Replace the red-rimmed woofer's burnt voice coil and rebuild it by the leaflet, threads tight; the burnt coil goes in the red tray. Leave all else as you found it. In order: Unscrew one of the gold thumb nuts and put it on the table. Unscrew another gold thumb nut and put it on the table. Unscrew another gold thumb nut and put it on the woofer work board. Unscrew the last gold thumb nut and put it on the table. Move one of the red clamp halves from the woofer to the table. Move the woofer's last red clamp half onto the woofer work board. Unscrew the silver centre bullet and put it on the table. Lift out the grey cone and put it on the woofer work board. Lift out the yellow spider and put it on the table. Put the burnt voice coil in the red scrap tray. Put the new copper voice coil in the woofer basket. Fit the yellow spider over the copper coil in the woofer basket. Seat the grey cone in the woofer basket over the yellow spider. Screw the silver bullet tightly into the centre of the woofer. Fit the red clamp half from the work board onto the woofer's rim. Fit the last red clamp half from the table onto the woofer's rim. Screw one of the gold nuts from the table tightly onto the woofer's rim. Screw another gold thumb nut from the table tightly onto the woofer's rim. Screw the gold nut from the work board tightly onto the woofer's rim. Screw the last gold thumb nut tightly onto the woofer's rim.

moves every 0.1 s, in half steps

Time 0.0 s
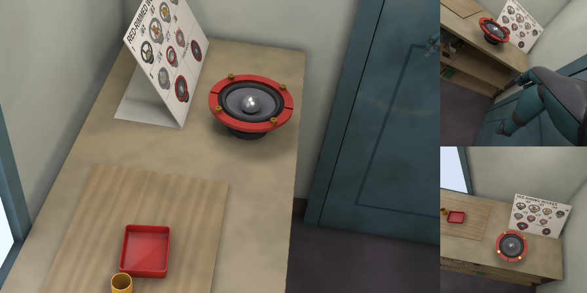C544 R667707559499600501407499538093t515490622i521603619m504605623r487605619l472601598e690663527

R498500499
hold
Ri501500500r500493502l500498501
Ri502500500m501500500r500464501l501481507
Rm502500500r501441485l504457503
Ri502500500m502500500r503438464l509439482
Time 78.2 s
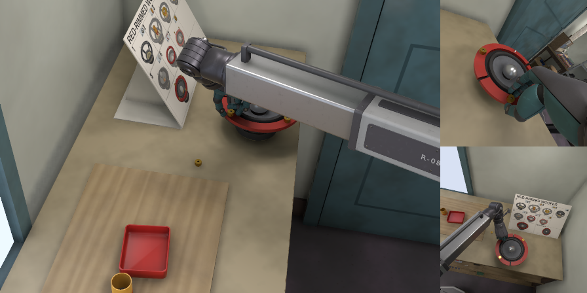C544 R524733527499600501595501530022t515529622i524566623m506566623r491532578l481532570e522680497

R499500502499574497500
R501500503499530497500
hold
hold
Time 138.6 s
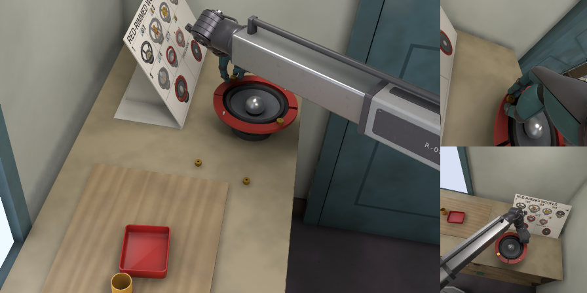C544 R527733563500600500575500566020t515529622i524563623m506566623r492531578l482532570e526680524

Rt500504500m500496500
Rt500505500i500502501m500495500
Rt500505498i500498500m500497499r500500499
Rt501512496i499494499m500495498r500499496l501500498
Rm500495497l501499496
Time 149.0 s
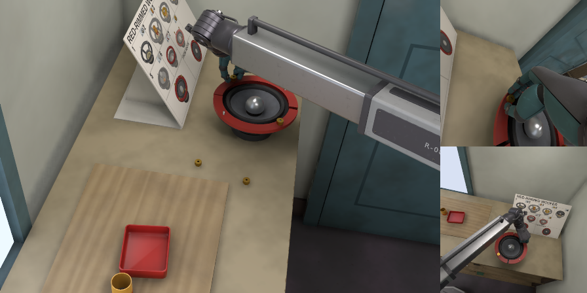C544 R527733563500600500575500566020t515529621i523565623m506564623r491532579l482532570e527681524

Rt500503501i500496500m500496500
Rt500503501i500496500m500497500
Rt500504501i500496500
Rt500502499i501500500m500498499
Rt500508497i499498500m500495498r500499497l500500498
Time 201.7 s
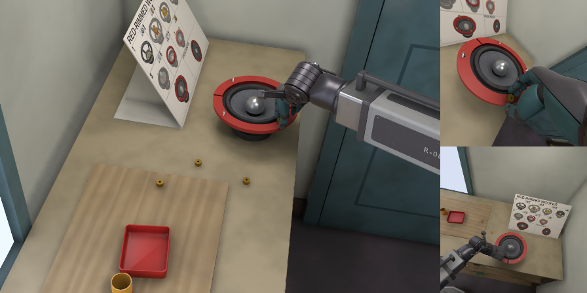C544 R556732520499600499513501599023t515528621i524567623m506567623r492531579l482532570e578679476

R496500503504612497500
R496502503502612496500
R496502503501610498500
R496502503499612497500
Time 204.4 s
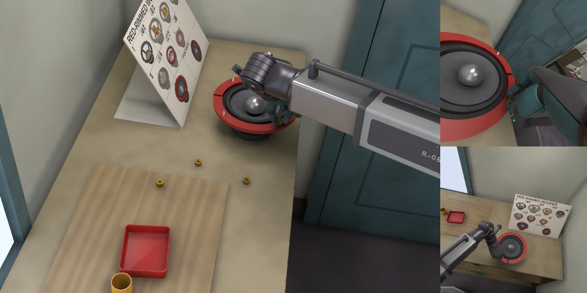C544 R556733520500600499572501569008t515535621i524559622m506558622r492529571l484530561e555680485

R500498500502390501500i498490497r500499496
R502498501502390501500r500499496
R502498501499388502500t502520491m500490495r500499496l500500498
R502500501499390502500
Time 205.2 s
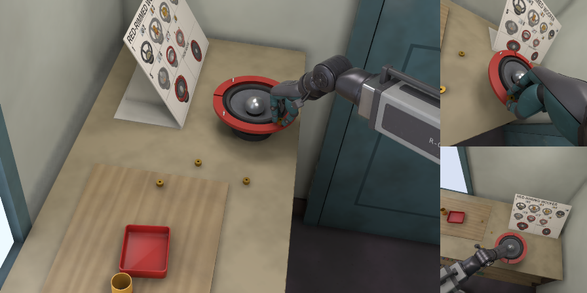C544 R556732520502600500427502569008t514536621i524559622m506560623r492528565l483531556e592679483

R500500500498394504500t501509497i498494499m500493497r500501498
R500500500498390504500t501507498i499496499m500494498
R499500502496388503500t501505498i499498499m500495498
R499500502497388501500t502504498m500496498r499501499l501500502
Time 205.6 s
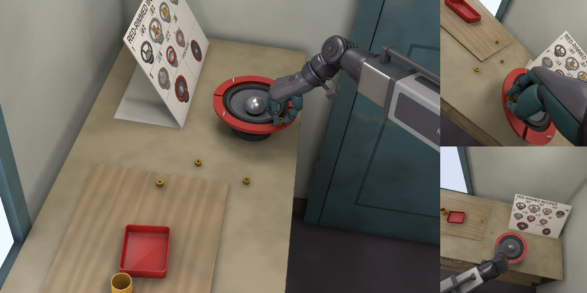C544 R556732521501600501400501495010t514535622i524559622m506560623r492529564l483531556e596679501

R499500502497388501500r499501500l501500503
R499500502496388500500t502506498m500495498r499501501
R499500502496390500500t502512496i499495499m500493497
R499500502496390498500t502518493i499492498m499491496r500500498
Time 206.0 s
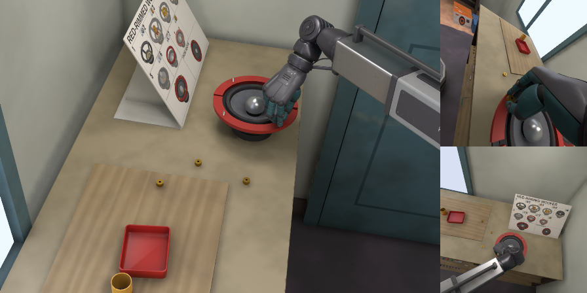C544 R556733521499600501437501422009t514535621i523559622m506559623r492530566l483531558e586680521

R499500502496390498500t502518493m499490496l501500500
R499500502496404498500t502512496i499495499m500494498r500500498
R499500502496444498500t501502500i499499500m501499500r499500500l500500501
Rt500499500i500501500m501501500r500500501l500500501
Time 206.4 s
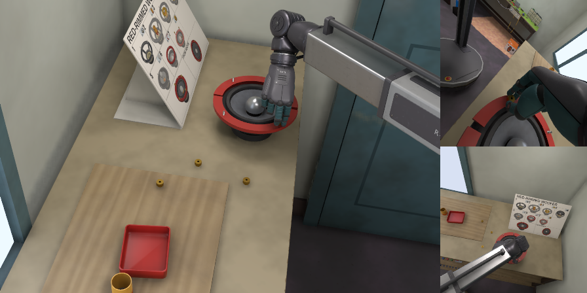C544 R556733521499600500488500401010t514534622i524559622m506559623r492529566l483531558e570680528

Rt500499500i500501500m500501500
R500500500501500498500t500499499i500501500m500501499
Rt500499499i500502500m500501499
Rt500496500i499504501m500504500
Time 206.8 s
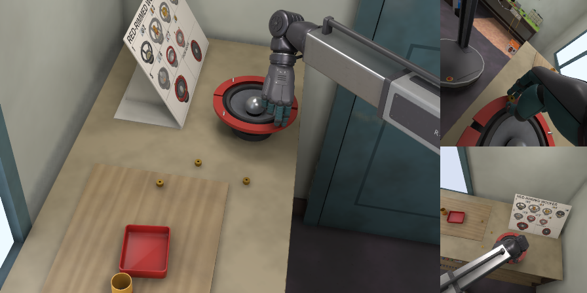C544 R556733521500600500489500401014t514532621i524561622m506562622r492529566l483531558e569680528

Rt501495500i500506500m500506500r499500503l500500502
Rt501496501m500507500r499501507l500500508
Rt501498501m500503500l500500505
R497500501500514500500r500501507l500500506
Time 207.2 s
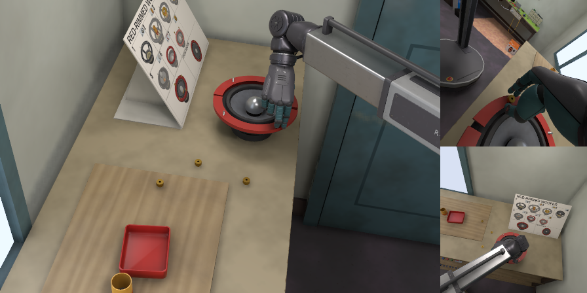C544 R556733521500600500488500401024t515528622i524566623m506568623r492530572l482531564e569680528

R500500500500556500500m500499500r500501503l500500505
R501500498502592501500r500501503
R501498498502608501500r500501502l500502504
R501498498502610501500l500502503
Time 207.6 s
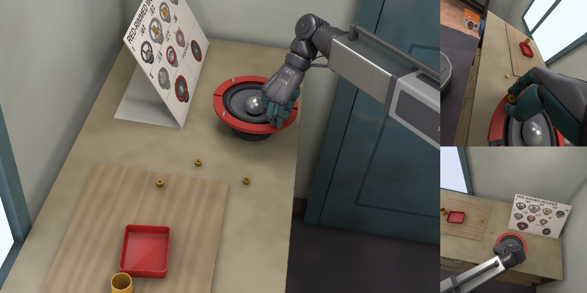C544 R556733521501600500435501424023t515528622i524566623m506567623r492531577l482531568e583680523

R500498500502612501500r500500501l500501502
R498498499502612501500
R499498497502612501500l500500501
R499498497504610502500
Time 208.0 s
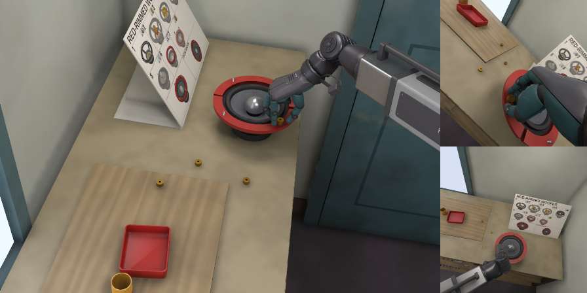C544 R556732521501600499400502507023t515528622i524566623m506567623r492531578l482532570e596679504

R498496499504610502500
R500496500504610500500
R498498499504606500500
R496500498504604500500
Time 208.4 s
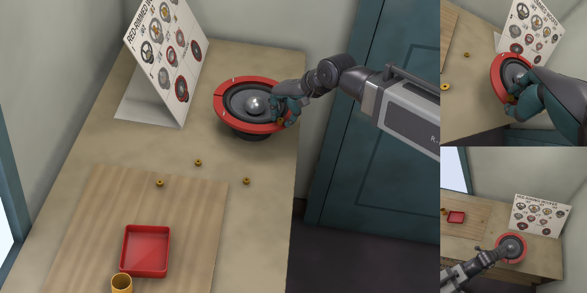C544 R557732520500600498437501577023t515528622i524566623m506567623r492531578l482532570e594678484

R496502500504604500500
R496500503505604498500
R496500503504608497500
R496500503503610499500
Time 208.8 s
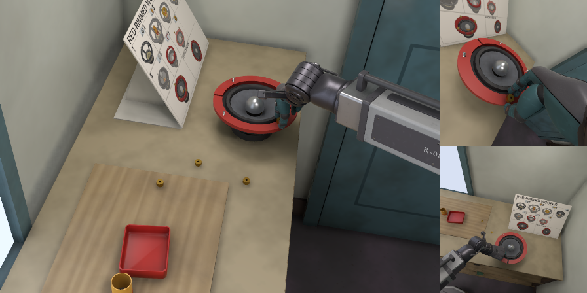C544 R556732520499600499511501599023t515528622i524566623m506567623r492531578l482532570e578679476

R496500503504610497500
R497500501502610496500
R496502500501612498500
R496502503499610497500
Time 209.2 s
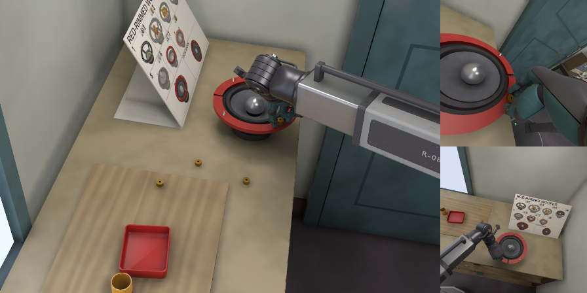C544 R556733520498600501581501559023t515528622i524566623m506567623r492531578l482532570e558680483

R496500503499610497500
R498500504499606497500
R498500504497570496500
R499500502497526496500
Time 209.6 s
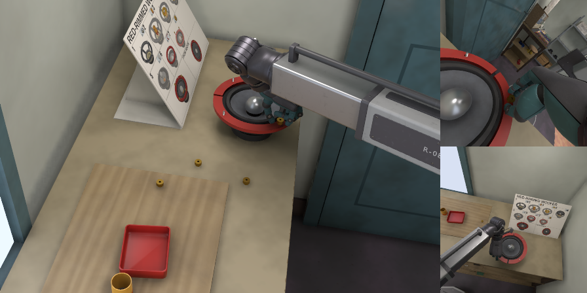C544 R556733521500600500600500501023t515528622i524566623m506567623r492531578l482532570e547680499

hold
hold
Rt500502500i500496499m500499500
Rt500506500i500493499m500496500
Rm500496500
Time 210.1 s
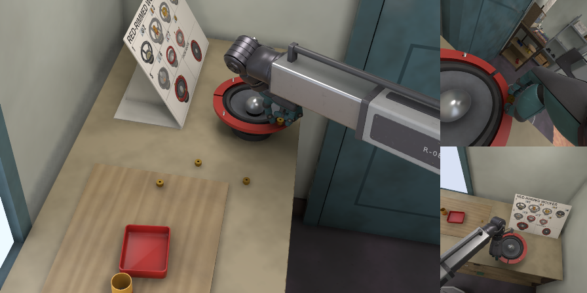C544 R556733521501600500600499501019t515530622i524563623m506566623r492531578l482532570e546680500

Rt500505499m500496500
Rt500500499m500496500
Rt500503499m500499500
Rt501509497i499496499m500497499r500499496l501500498
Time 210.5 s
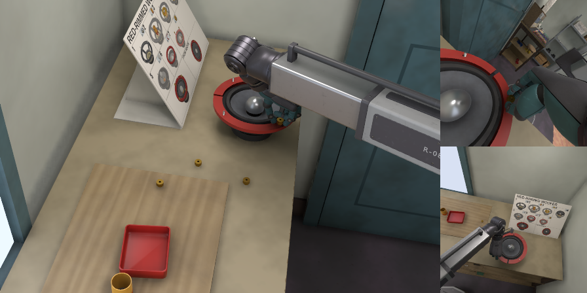C544 R556733521501600500600499501013t515533622i524560622m506561623r492531578l482532570e546680500

Rt501511497i499495499m500498498l502499496
R499498502500494500500i499495499m500497499r500499496
R500498500499458502500t501511497i499494499m500497499r500499496l502499496
R500500500499416502500t501513495i499493498m500495498r500499496l501499496
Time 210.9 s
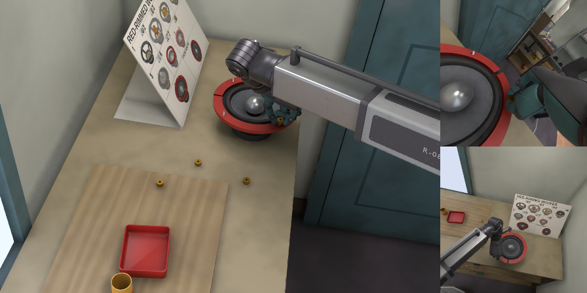C544 R556733521500600499599500514010t515535622i524559622m506561622r492530574l483531566e547680497

R501498498500396500500t501514495i499492498m500494498r500499496l501499496
R501498498500390500500t502517493i498491497m500493497r500499496l501499496
R500498500500390500500t502518492i498490497m499492496r500499496l501500497
R502498501502390501500t502520492i498489497m499491496r500499496
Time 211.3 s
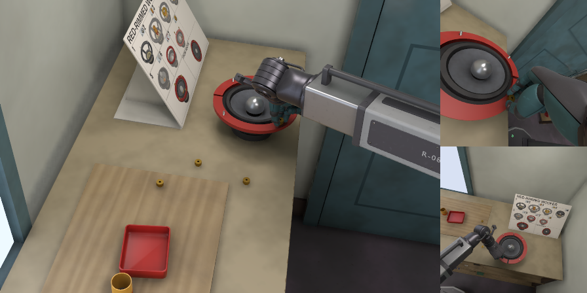C544 R556733520501600499549501587009t515535621i524559622m506560622r492529570l484530560e562680480

R503498499501388503500r500499496l500501498
R503498499499390502500m500492497r500499496
R502498501499392502500t502518492i498490497m500494497r500500496l500501498
R502498501499394502500t502513495i498493498m500496498
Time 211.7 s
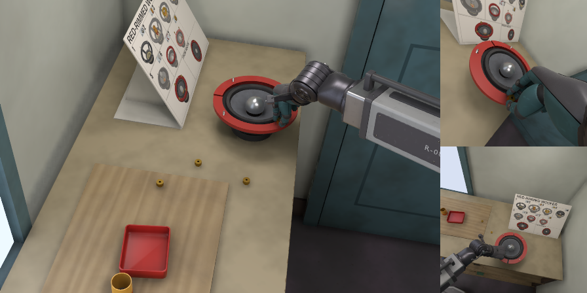C544 R556733520501600499470502595008t515536621i525558622m506560622r492528566l483531558e582679477

R502498501501394503500t502511496i498494498m500497498r500500497
R502498501501398503500t502509497i498495499m500497499r500500497
R500498500498396504500t502508497
R499498502496392503500t502511496i498492498m500495498
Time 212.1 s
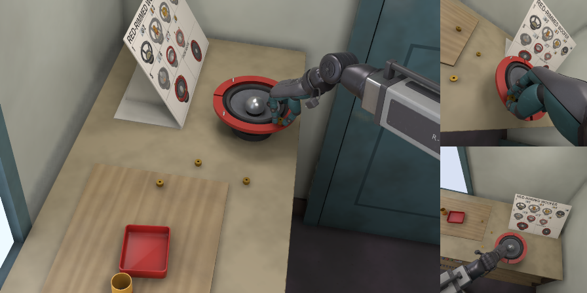C544 R556732520501600500411501546009t514536621i524559622m506561622r492528564l483531557e595679488

R499498502496390503500t503513495i498491497m500493497r499501498
R499500502496388503500i498490497
R499500502497390501500
R499498502497390501500t503517493i498489497m500492497
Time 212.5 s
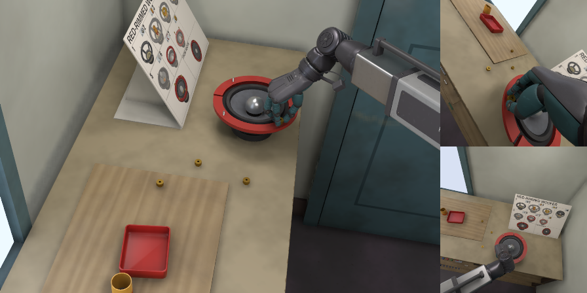C544 R556733521501600502406501466008t515536621i524559622m506560622r492529564l483531556e594679509

R497498501496390500500t504518492
R497500501496388500500t504519492
R497500501496390498500t504518493
R497500501496390498500t503515494i498493498m500495498
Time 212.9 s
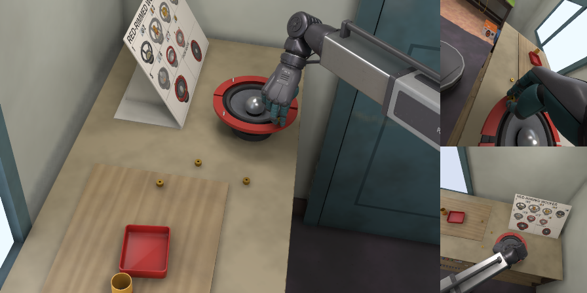C544 R556733521499600501463500407008t515536622i524558622m506559622r492529564l483531556e579680525

R497500501496418498500t502507497i499497499m500498499r500500499
R497500501499464497500t500501500i500501500m500501500r500499500l501500500
R498500499499492497500t500499500r499500500l499500500
Rm500501500r500500499l499500500
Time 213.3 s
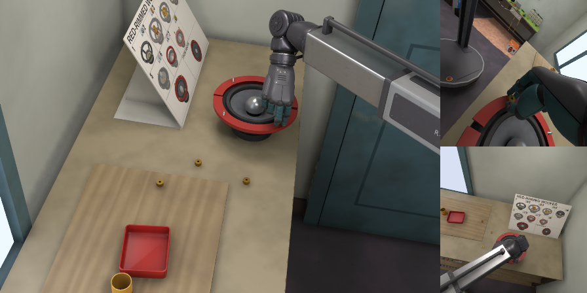C544 R556733521500600500489500401011t515533622i524559622m506561622r492528564l482531556e569680528

Rt500500499i500501500m500501500r500501500l500500501
Rt500499499m500502500l501500500
Rt500495500i500506501m500506500r500500502l501500502
Rt500495500i500507501m500507501r500501505l500500505
Rm500505501r499501506l500501509
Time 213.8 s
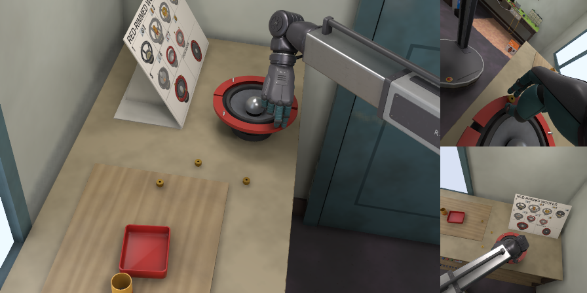C544 R556733521500600499488500401020t515530622i524564623m506566622r492529566l482531558e569680528

Rt500499500m500501501l500500506
R499500502502528501500r500501503l500501508
R500500500502574501500r500501503
R501498498500602500500r500501503l500501506
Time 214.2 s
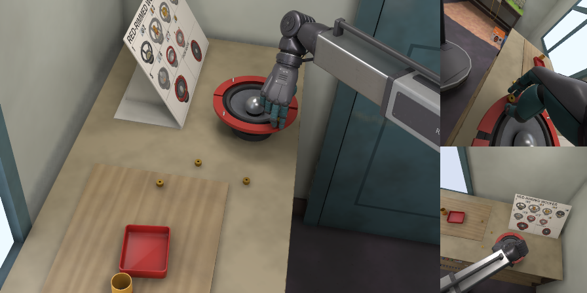C544 R556733521500600500455500411023t514528622i524567623m506567623r492531574l482531567e576680527

R501498498500612500500r500501503
R501498498502612501500r500500502
R501498498502610501500r500500502
R498496499502610501500
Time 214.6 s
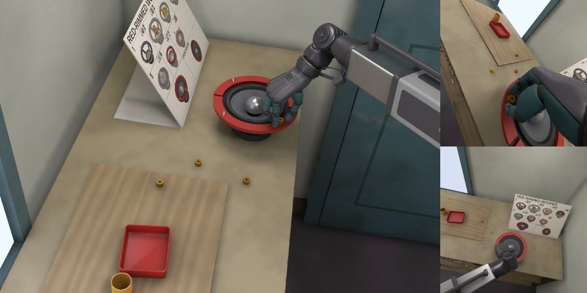C544 R556732521501600499403501474023t514529622i524567623m506567623r492531577l482532570e592679513

R498496499504610502500
R501498498504612500500
R501498498504612500500
R498498499504610500500
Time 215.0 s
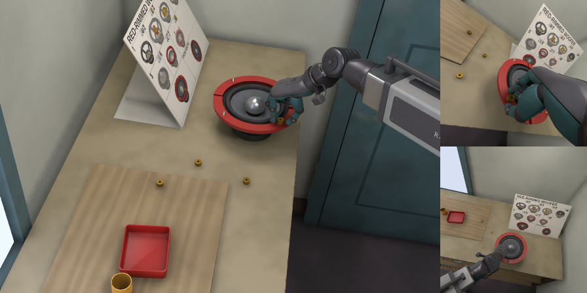C544 R557732520501600499416502554023t515529622i524567623m506567623r492531578l482532570e596678491

R496498500504604500500
R496500500504602500500
R497500501504604500500
R497500501504608500500
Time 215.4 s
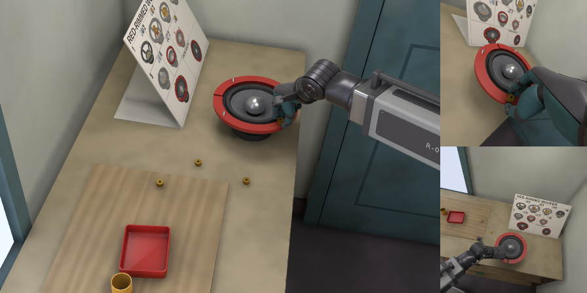C544 R556732520500600499477501597023t515529622i524567623m506567623r492531578l482532570e586678478

R495500502504610497500
R496500503504612497500
R496500503504612497500
R496500503501610498500
